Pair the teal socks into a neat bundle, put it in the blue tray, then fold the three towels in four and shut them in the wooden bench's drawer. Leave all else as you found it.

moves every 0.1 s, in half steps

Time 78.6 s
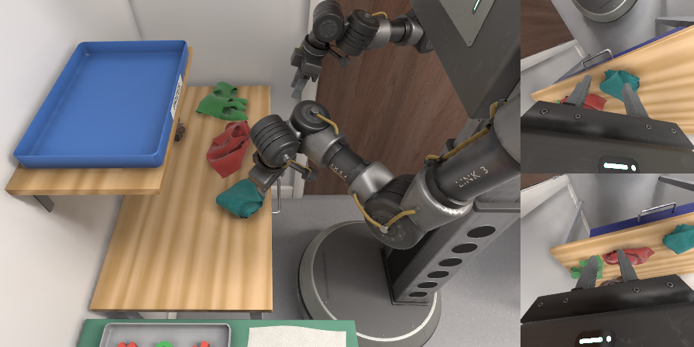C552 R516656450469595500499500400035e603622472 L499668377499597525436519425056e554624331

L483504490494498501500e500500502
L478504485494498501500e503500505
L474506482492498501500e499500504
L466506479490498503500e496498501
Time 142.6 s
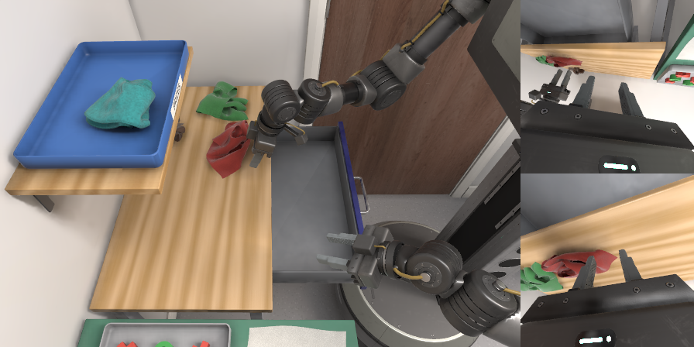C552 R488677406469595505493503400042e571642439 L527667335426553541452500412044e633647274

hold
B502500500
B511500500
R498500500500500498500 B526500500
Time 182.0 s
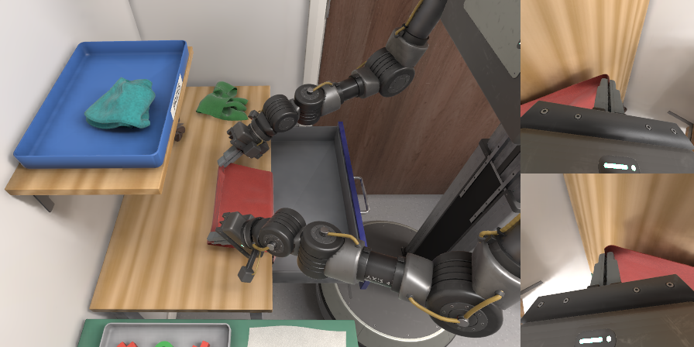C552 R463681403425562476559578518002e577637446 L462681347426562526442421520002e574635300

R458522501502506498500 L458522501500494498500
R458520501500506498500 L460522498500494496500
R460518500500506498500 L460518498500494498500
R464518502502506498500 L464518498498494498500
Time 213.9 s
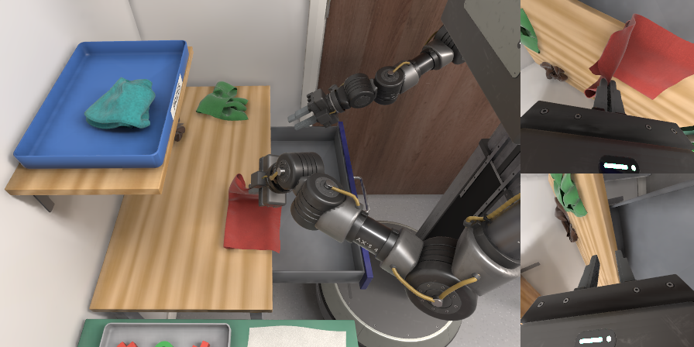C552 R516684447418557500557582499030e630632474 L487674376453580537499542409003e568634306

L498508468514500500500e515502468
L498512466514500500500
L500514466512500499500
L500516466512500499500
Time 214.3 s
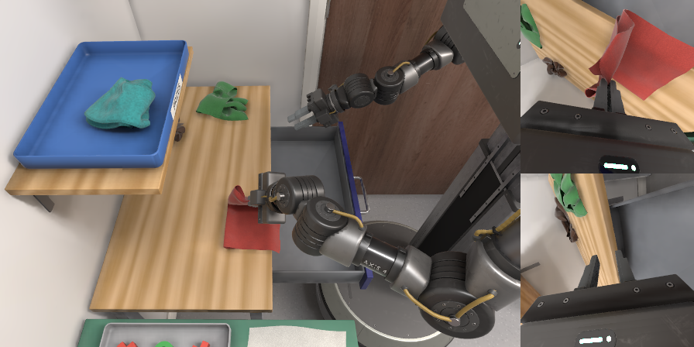C552 R516684447418557500557582499030e630632474 L487676370453577544499549413003e571634299

L500516468512500501500
L499516470512500501500
L501518472512500501500
L501520474510500499500
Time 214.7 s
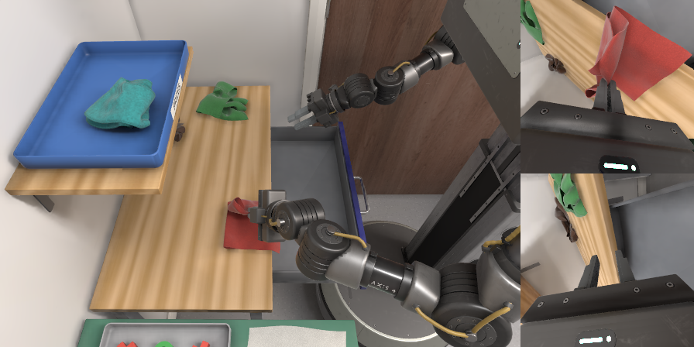C552 R516684447418557500557582499030e630632474 L487679364453573550499556417003e574634294

L499522474510500499500
L499522474508500501500
L501526474508500501500
L501528474508500499500
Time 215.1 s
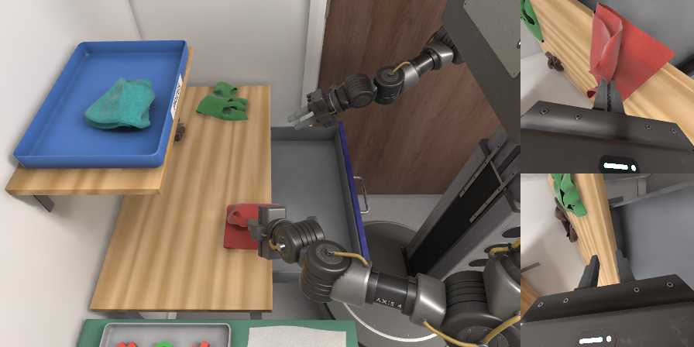C552 R516684447418557500557582499030e630632474 L487685358454569555499562422003e576634291

L499528476508500499500
L500524480506500499500
L500522482506498499500
L501516488506500501500
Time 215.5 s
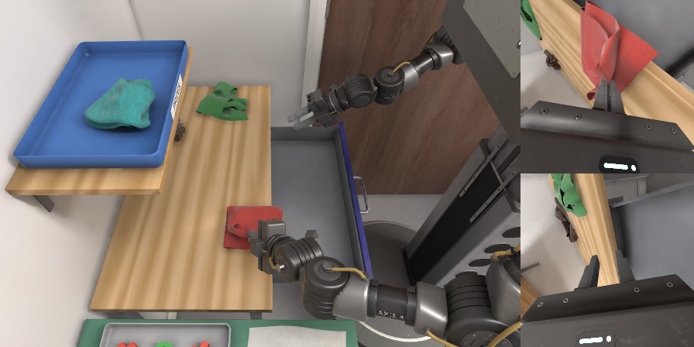C552 R516684447418557500557582499030e630632474 L487690353454567558499566425003e576633290

L499510492504500502500
L500504496502500500500
hold
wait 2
L500500500500500500510
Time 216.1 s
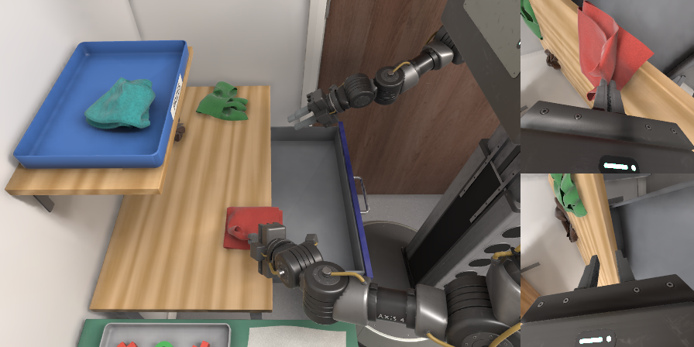C552 R516684447418557500557582499030e630632474 L487691353454566559499567425003e576633289

L500500502500500500505
L500500502500500500510
L500498502
L500496504500500500513
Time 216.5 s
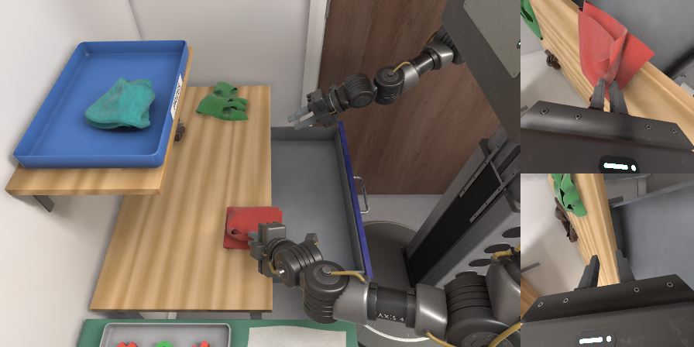C552 R516684447418557500557582499030e630632474 L487691353454566559499567425017e576633289

L500496504
L501496506500500500506
L501496506
L501496506500500500506
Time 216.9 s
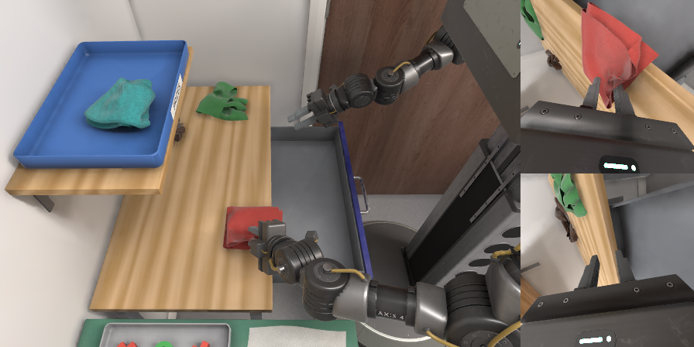C552 R516684447418557500557582499030e630632474 L487690354454566559499567425025e576633290

L499496506
L499496506502500500507
hold
L500498502500500500500
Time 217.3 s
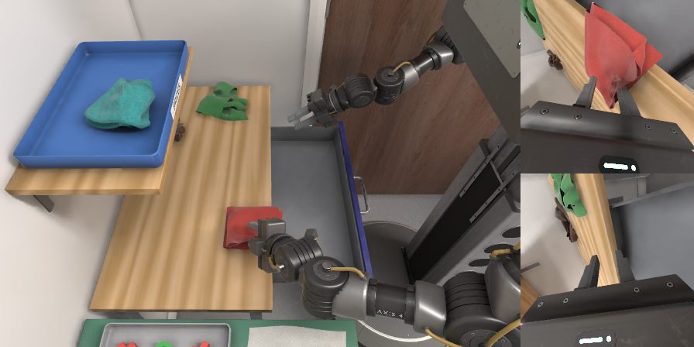C552 R516684447418557500557582499030e630632474 L487690355454565560499567426038e576633290

hold
hold
hold
L501500494
L503498488
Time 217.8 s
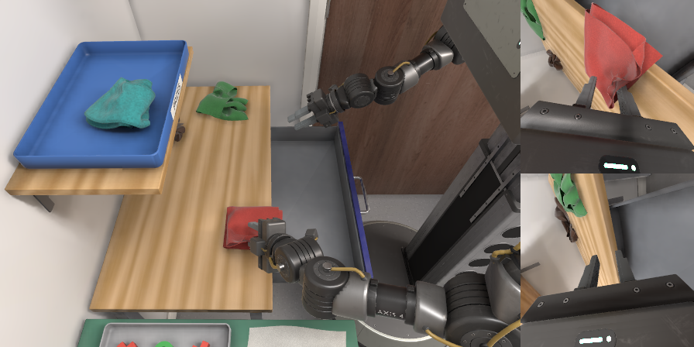C552 R516684447418557500557582499030e630632474 L487689354454566559499567426038e576633290

L504496477
L505494469
L504494465
L504492467
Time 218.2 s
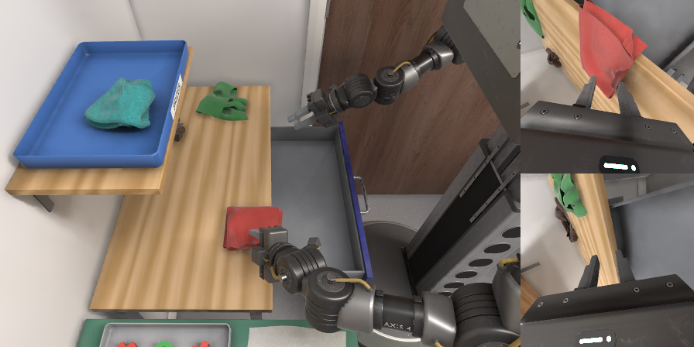C552 R516684447418557500557582499030e630632474 L488688348454566559499567426038e578633286

L505492473
L506492481
L507492489504492500500
L510490495506484499500
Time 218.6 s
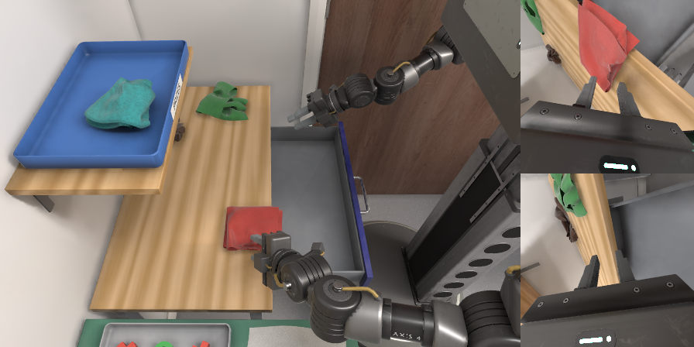C552 R516684447418557500557582499030e630632474 L489687344452565559502568427038e580632283

L512488499510478501500
L514486500512474501500
L516484498512470499500
L516484498512468499500
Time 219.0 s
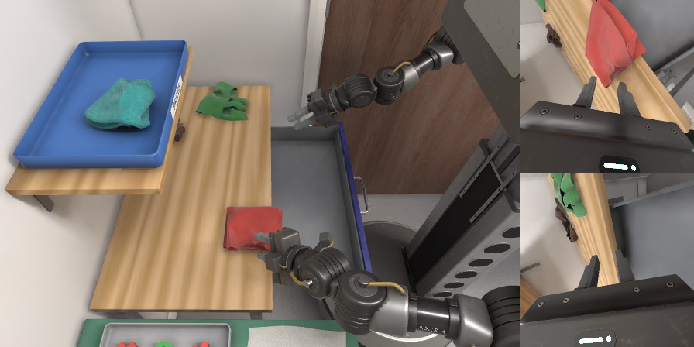C552 R516684447418557500557582499030e630632474 L492684344442561554514573433038e591635286

L514484498514466500500
L514484500514466500500
L512486501514468500500
L510488499512472501500
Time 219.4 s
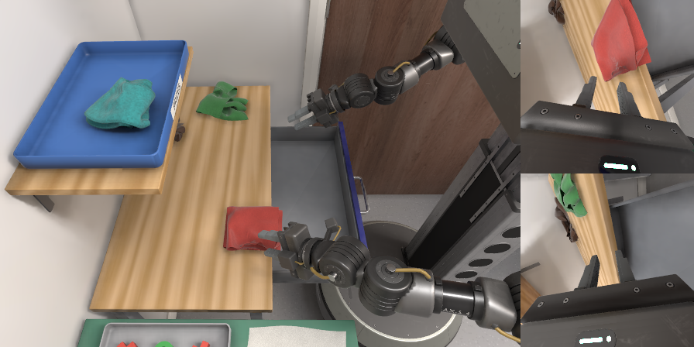C552 R516684447418557500557582499030e630632474 L495680344429555544530580448038e604638294

L508492499510476499500
L506496499508480499500
L502498500504488500500
hold
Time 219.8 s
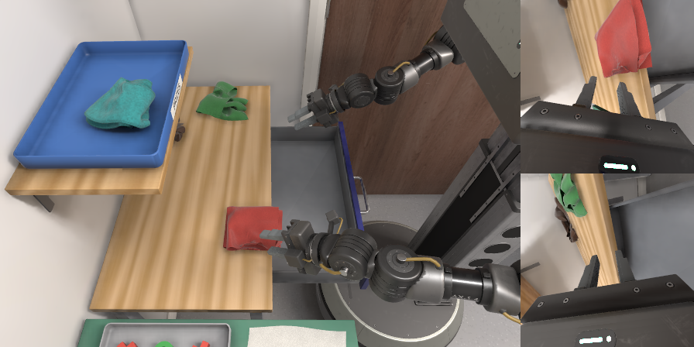C552 R516684447418557500557582499030e630632474 L496679344425554538537582456038e610639300

hold
hold
L506502503504494502500e511500507
L513506509506488503503
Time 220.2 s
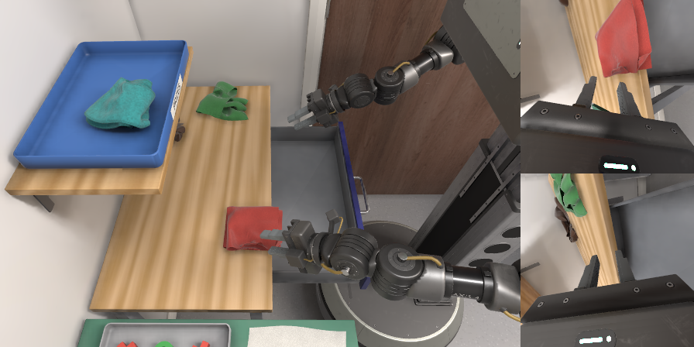C552 R516684447418557501557582499030e630632474 L497680344424553537538583458038e611639301

L522510516509484505500
L528516519511482507500
L535520524513480507500
L537524526513480507500
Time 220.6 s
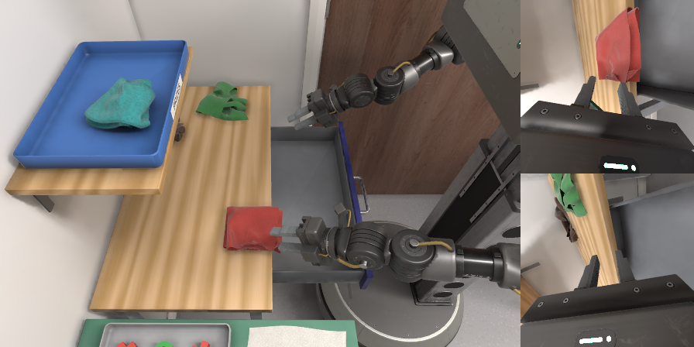C552 R516684447418557500557582499030e630632474 L502683348418548531538587469041e620638310

L535524528513478505500
L533524527513478505503
L525522525511480505500
L518522520509484505500
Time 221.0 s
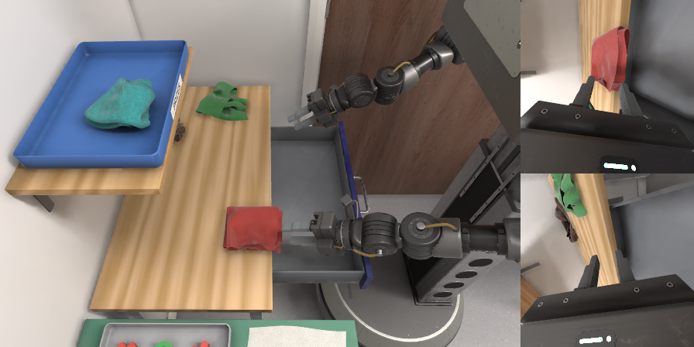C552 R516684447418557500557582499030e630632474 L509688354412542521539591484044e627636323

L510520517508488503500
L506520515506492503500
L502518516504494502500
L502518514504494502500
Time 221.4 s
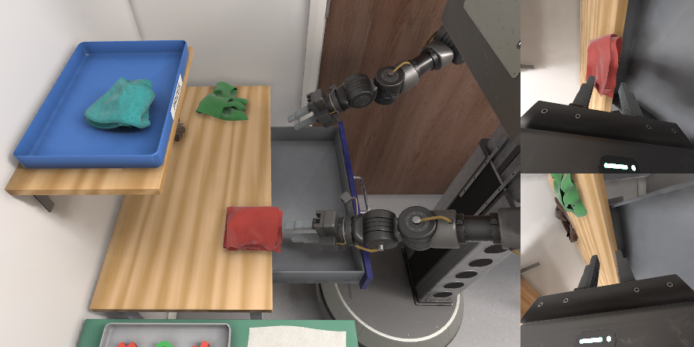C552 R516684447418557500557582499030e630632474 L510692357410539517538592490044e627636329

L499518512504494502500e489500513
L501518510502494502500e489502505
L501512508502494502500e490502501
L499508506e492502501
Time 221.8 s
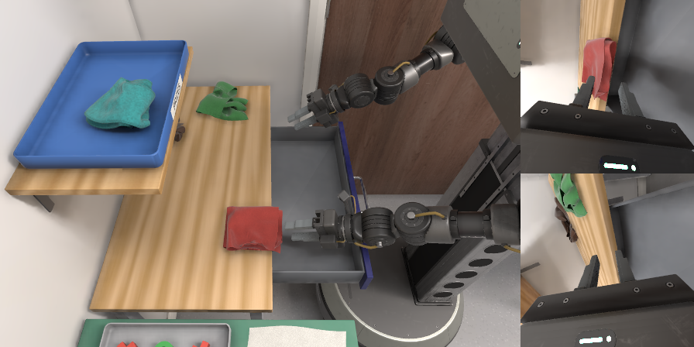C552 R516684447418557500557582499030e630632474 L510695359408537514537593494044e625636331

L493504507502498500500e490502501
L487502507
L476500505
L468500503
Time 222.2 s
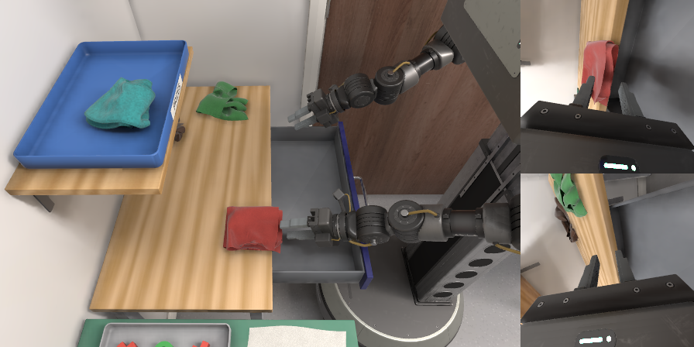C552 R516684447418557500557582499030e630632474 L506696361408537514537593495044e622637332

L466500504
L466500504
L474500503
L482500502e481504492
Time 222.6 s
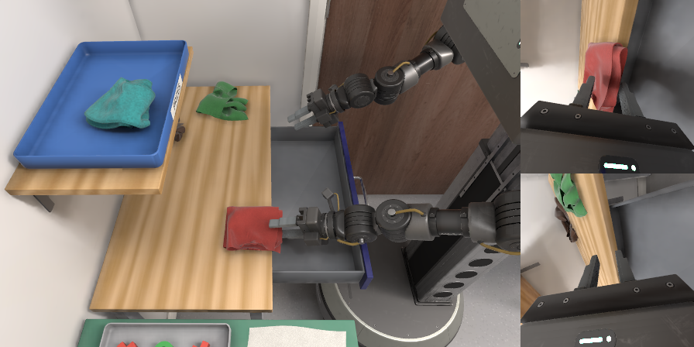C552 R516684447418557500557582499030e630632474 L500696361408537514537593495044e616638333

hold
hold
L500500498
hold
L498500500500500500493
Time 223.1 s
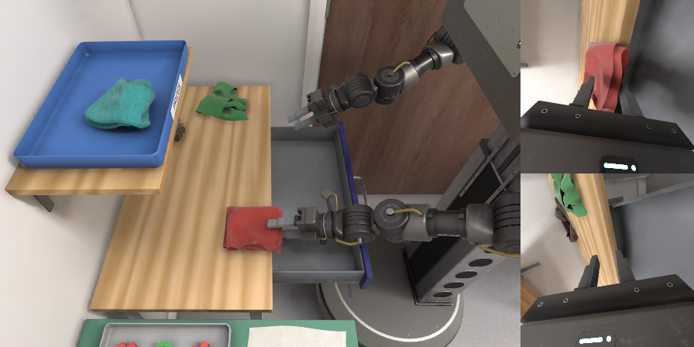C552 R516684447418557500557582499030e630632474 L500696361408537514537593495044e614638332

L500500500
hold
hold
L500500500500500500494
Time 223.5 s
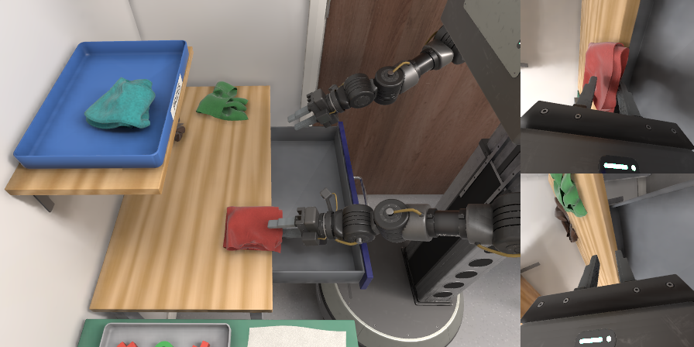C552 R516684447418557500557582499030e630632474 L500696361408537514537593495037e614638332

hold
L500498500500500500494
L502498500
hold
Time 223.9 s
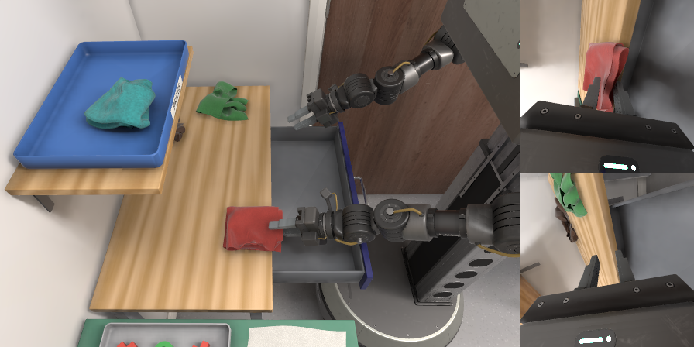C552 R516684447418557500557582499030e630632474 L500696361408538514537593495025e615638332

hold
L500500500500500500493
hold
L500500500500500500493
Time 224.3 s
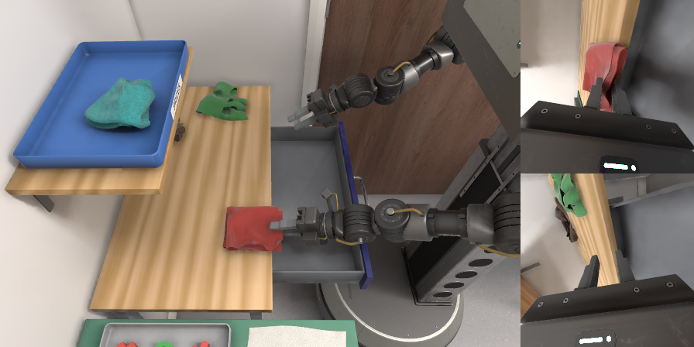C552 R516684447418557500557582499030e630632474 L500696361408538514537593494018e615638332

L500498500
L502498500500500500494
hold
hold
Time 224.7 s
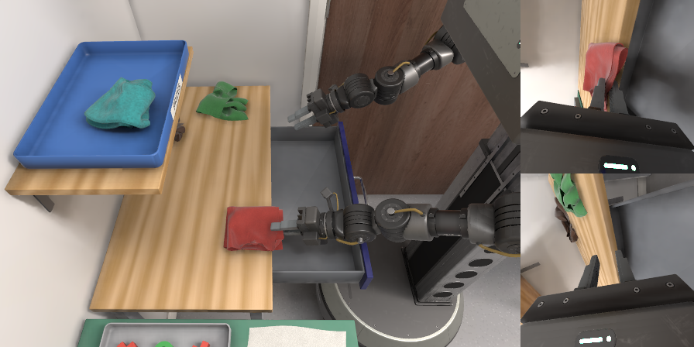C552 R516684447418557500557582499030e630632474 L500696361408538514537593494010e615638332

L500500500500500500495
L500500500500500500495
hold
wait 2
L500500500500500500490
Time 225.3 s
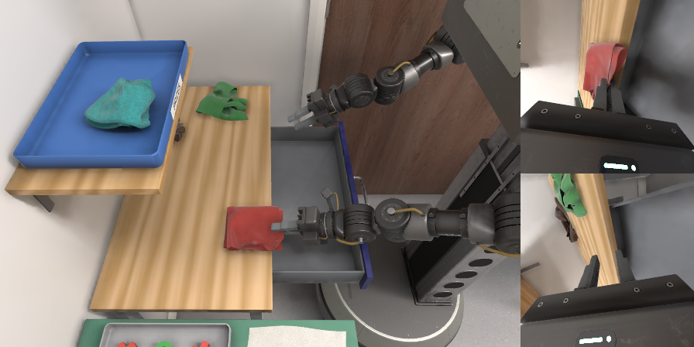C552 R516684447418557500557582499030e630632474 L500696361408538514537593494004e615638332

hold
hold
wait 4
L504500500500500498500
L508500499499500494500
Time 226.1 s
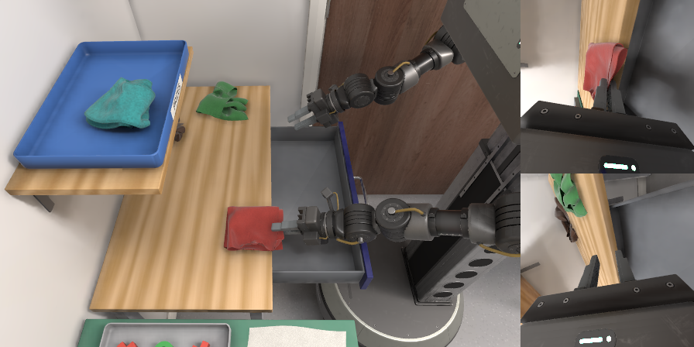C552 R516684447418557500557582499030e630632474 L500695361409538514538592494004e615638332

L514502500499500492500
L518506500499500492500
L524506499497500490500
L528508499497500488500
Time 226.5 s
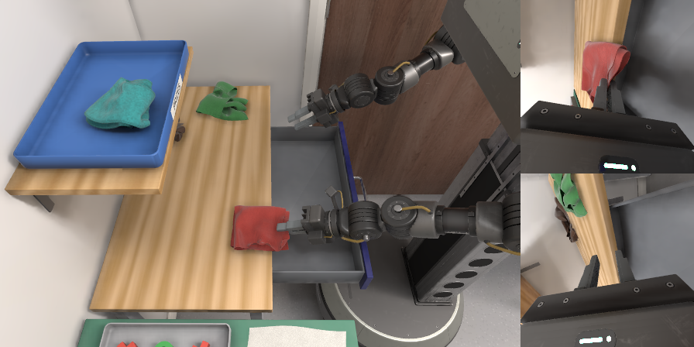C552 R516684447418557500557582499030e630632474 L505696361411544513544590493004e618637332

L528510499499500488500
L526508501499500490500
L526508499499500490500
L526508499499500488500
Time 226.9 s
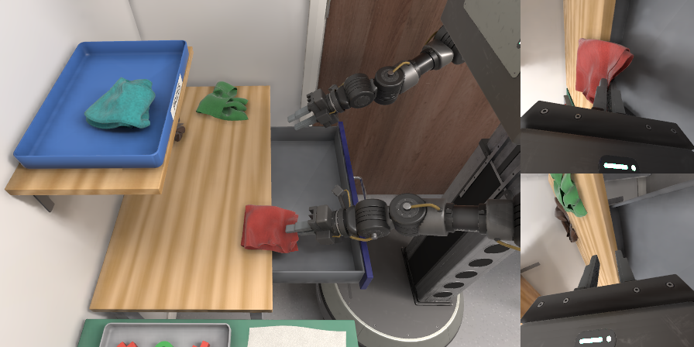C552 R516684447418557500557582499030e630632474 L511698361415551513551586492004e623636333

L520510500499500488500e510498495
L518512502498500486500e503500490
L518516500496500486500e501502490
L518518498496500484500e501502492
